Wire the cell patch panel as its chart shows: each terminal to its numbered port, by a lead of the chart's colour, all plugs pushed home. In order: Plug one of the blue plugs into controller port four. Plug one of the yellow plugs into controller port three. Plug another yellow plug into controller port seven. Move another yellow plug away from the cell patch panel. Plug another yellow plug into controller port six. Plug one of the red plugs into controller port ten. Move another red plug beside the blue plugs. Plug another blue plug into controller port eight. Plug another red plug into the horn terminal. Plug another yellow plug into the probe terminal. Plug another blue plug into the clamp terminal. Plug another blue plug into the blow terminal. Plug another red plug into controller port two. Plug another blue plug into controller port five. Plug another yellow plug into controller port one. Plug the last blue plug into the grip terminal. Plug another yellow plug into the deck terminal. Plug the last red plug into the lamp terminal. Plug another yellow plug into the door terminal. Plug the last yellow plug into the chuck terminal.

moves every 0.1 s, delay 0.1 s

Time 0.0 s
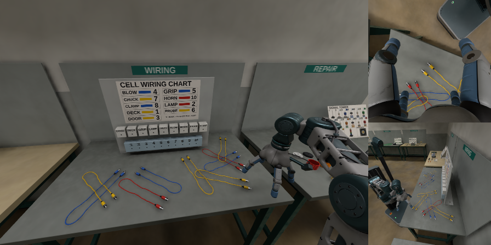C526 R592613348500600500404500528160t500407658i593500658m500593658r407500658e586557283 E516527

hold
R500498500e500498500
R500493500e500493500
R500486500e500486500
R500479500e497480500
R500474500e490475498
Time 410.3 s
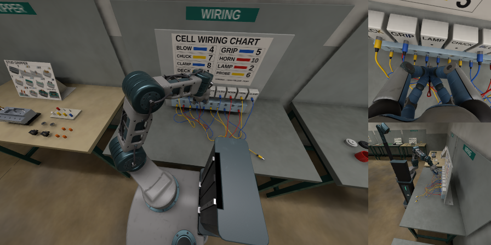C551 R523629405507584554570535438005t500490654i507500653m500515656r485500655e468554323 E417552

R502508516508506504500
R500505509504503502500
R501502503502501500500
hold
hold
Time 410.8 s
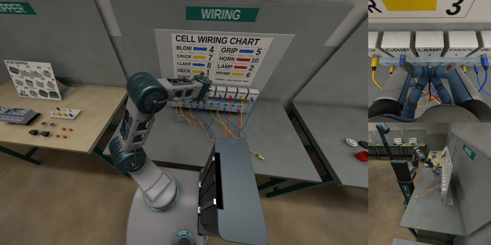C551 R523631411508578562563545436005t500490654i507500653m500515656r485500655e470556325 E417552

hold
hold
hold
R500500506
R501500512
R501500513
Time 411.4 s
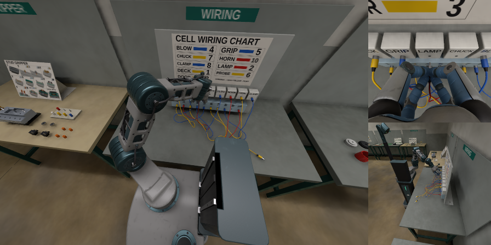C551 R523631412508578562563544436005t500490654i507500653m500515656r485500655e471556325 E417552

R501500509500501500500
R501500506
R501500505
R501498505
R501496506
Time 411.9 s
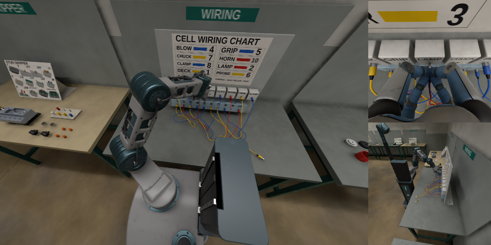C551 R524631416509578562562544435005t500490654i507500653m500515656r485500655e472557328 E417552

R501496507
R501496509
R501497510
R501498510
R501499508
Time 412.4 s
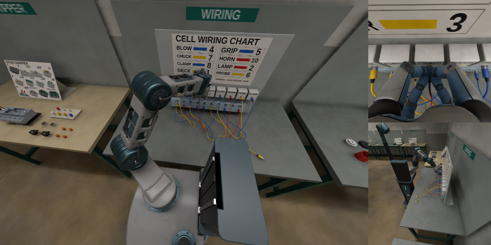C551 R524630419509579561562544435005t500490654i507500653m500515656r485500656e473558330 E417552

hold
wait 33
R500500503
R500500500500500500500i477500483m500471480r529500480
R500500499t500510494i484500489m500478486r522500486
Rt500498500i500500499m500493496r507500496
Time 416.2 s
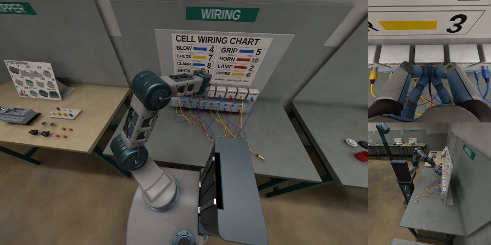C551 R524630418509579561562544435005t500490654i507500653m500515656r485500656e473558330 E417552

Rt500490503i511500504m500504501r496500501
Rt500490503i512500504m500506502r494500502
Rm500506502r494500502
R499499499t500494501i508500502m500509502r491500502
R498494496t500494501m500506501r492500502
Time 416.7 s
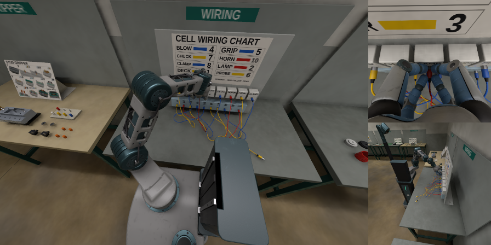C551 R524630418509579561562544435019t500481657i518500657m500519657r481500657e473558330 E417552

R498488491t500493501i505500500r495500500
R498488484i503500500r499500500
R498490479t500499500m500500499r501500499
R496488468t500501500
R495485458t500506500i495500500m500494500r507500500
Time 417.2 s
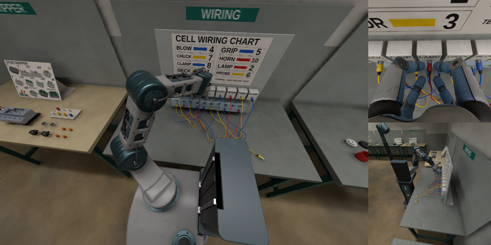C551 R523625412509579561562544435032t500474658i525500657m500525658r474500658e469555325 E417552

R494485458t500511500m500490500r511500500
R496488466t500506500i495500500m500495500r505500500
R497494482t500506500i495500500m500495500r506500500e493499488
Ri495500500m500497500r503500500
R500501499t500504498i496500498m500495498r505500498
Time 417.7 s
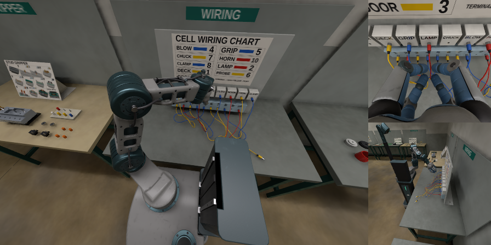C551 R521619395509578561562544435015t500483658i519500658m500518657r483500658e462550314 E417552

Rt500510495i486500493m500486493r514500493
R500500500t500499500i499500500m500499500r500500501
Rt500497502r497500502 B496500500
Rm500503502 B484500500
Ri501500501 B472500500
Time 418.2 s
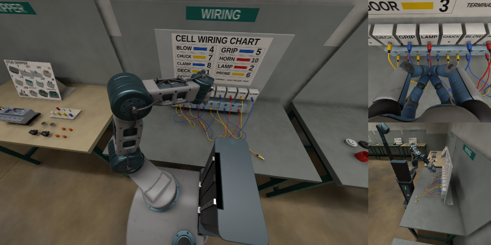C551 R521619394509579561562544435007t500486657i514500656m500513657r487500657e463551314 E417552

B468500500
B475500499
hold
hold
hold
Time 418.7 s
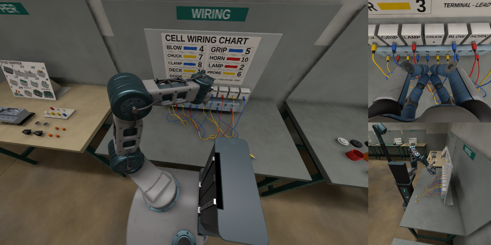C551 R521619394508579561562544435010t500485658i515500657m500514657r486500658e461551314 E417552

hold
R501500490497497498500
R500500480493492495500
R503501473488486492500
R508503471484482490500
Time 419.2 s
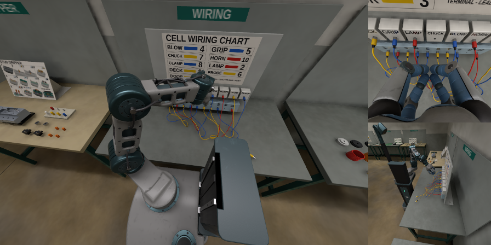C551 R521619390508581558567539436010t500485658i515500657m500514657r486500658e461550313 E417552

R512505471481477488500
R514505471480472488500
R516506472480469489500
R518507473481467491500
R519508474483465492500
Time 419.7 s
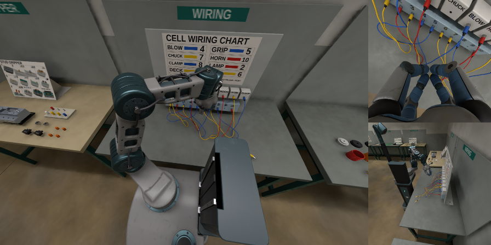C551 R527622375506594533593506465010t500485658i515500657m500514657r486500658e465551315 E417552

R520508474484463493500
R520509475486462494500
R520510477489462496500
R521510478491461497500e516515503
R522511478492461497500
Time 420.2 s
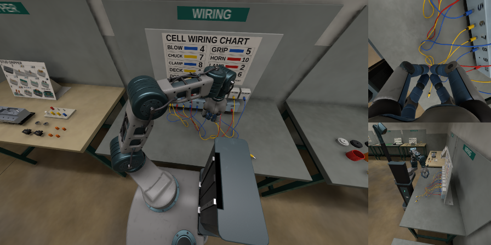C551 R536626361503599511595494530010t500485658i515500657m500514657r486500658e473556318 E417552

R521511479494461497500
R521512481495460498500
R522513482496460498500e513508503
R522513482497460498500
R522514483497460497500
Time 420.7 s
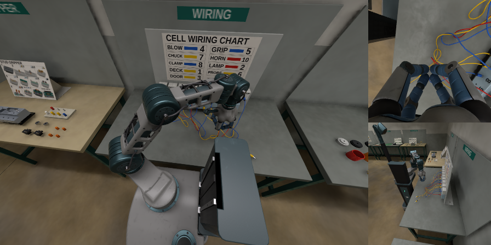C551 R548632350502600503552496586010t500485658i515500657m500514657r486500658e481562319 E417552

R522514484496461497500
R521515486495461497500
R521516488494462498500
R521517490493463498500
R521518492492463498500
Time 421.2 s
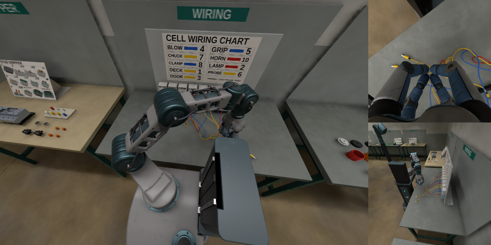C551 R559640342504600499484502599010t500485658i515500657m500514657r486500658e488567321 E417552

R520521495490463499500
R521523497487463500500
R521527501485463501500
R520530505483465501500
R517532511484470502500
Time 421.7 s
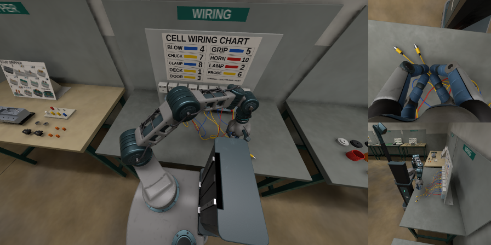C551 R570651339509598484427517566010t500485658i515500657m500514657r486500658e497572331 E417552

R513531515487477502500
R508525516491486501500
R504518513495493500500
R502509508498497500500
hold
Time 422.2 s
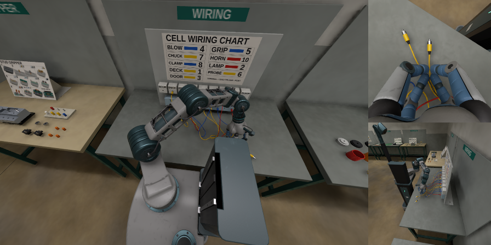C551 R576665345514594469408524532010t500485658i515500657m500514657r486500658e506579343 E417552

hold
R499500500
hold
R501499497498500499500
R503497492496500498500
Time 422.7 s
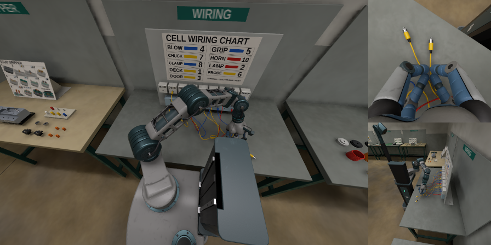C551 R576666345514594469408524531010t500485658i515500657m500514657r486500658e506580344 E417552

R506497486493501497500e505494504
R508499480490501495500e509496507
R510504476488501495500e510500507
R509507476488501494500e513502508
R508511478489501495500t500492500i508500500m500508500r492500500e511507507
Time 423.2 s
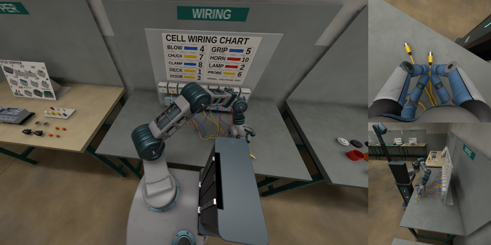C551 R580665337519588456410534528010t500485658i515500657m500514657r486500658e509578346 E417552

R507516483491501496500e511512507
R504518490494501497500t500492500i508500500m500509500r492500500
R502516495497500498500m500505500
R500513499t500503500i498500500m500498500r502500500
R499511500t500504500
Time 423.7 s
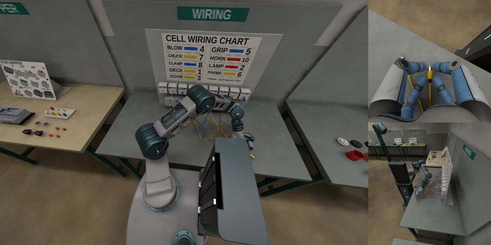C551 R583673329524580445413543524028t500476658i523500657m500523657r477500658e514583349 E417552

R500507500m500497500
R500503500
hold
Rt500506500i495500500
R500501500
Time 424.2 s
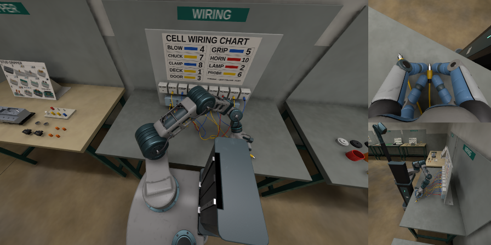C551 R583676329524580445413543524021t500480658i520500657m500520657r480500658e515585349 E417552

Rt500506500i495500500
Rt500502498i497500498m500497498r504500498
R500501500t500508495i487500493m500486493r515500493
Rt500515491i477500485m500474486r527500485
Rt500518488i472500480m500467479r533500478
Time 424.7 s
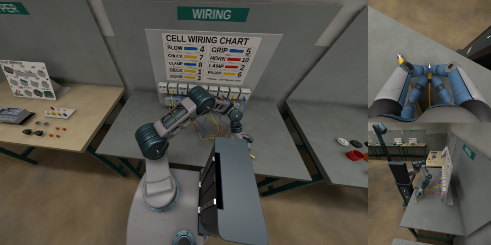C551 R583676329524580445413543524011t500488656i512500655m500519656r482500657e515585349 E417552

Rt500517489r532500478
hold
hold
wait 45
R500497500
R500492500
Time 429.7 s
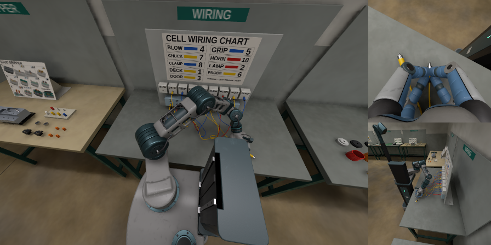C551 R583676329524580445413543524004t500492654i509500654m500515655r486500655e515585349 E417552

R500483500
R499475500501500499500
R496467502505504498500
R491462504510509497500
R483462507516515496500
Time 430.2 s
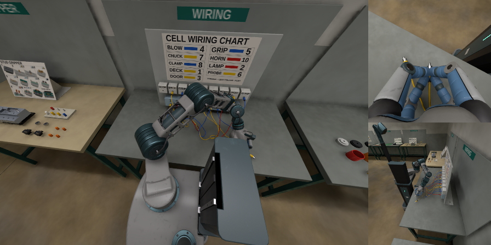C551 R582666330524581447414543526004t500492654i509500654m500515655r486500655e511579347 E417552

R476464511520519495500
R470467514521523496500e466479477
R467472516521525497500e467483478
R465476517520528497500
R463478518519529498500
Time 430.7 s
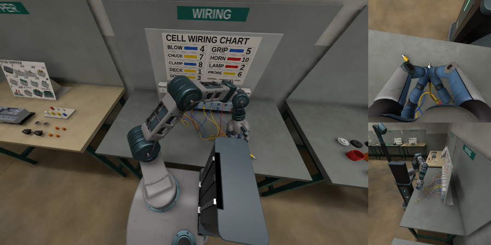C551 R569649336517594469434534567004t500492654i509500654m500515655r486500655e496566337 E417552

R461480519517530499500
R460482521515531500500
R460485521513532501500
R460486521511532502500
R460487522509532502500
